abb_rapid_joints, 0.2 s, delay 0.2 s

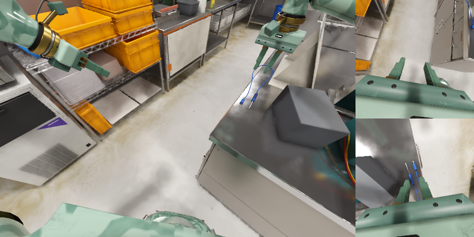R joints 117 20 -103 47 -112 117 -161, 651 -218 176, -2 2 -100, 53 85 1, 26. L joints 90 79 -60 119 -114 84 -14, 513 326 196, 52 -30 -80, -50 -87 0, 50. Torso joints 250. Base. Camera 178 13 427, 60 10 -79, 16 -99 0
T_ROB_R: MoveAbsJ [117.1,20.2,-102.8,47.1,-111.9,117.1,-161.4], vmax, fine, tool0;
T_ROB_R: g_MoveTo 25.6;
T_ROB_L: MoveAbsJ [89.7,79.1,-60.0,118.9,-113.6,84.1,-14.0], vmax, fine, tool0;
T_ROB_L: g_MoveTo 49.7;
Set_torso [250.3];
Set_base [0.0,0.0,0.0];

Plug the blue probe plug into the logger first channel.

T_ROB_R: MoveAbsJ [106.7,21.5,-97.6,51.0,-115.2,108.2,-157.7], vmax, fine, tool0;
T_ROB_L: MoveAbsJ [89.7,79.2,-60.0,118.9,-113.5,84.0,-14.0], vmax, fine, tool0;
Set_base [0.0,0.1,0.0];
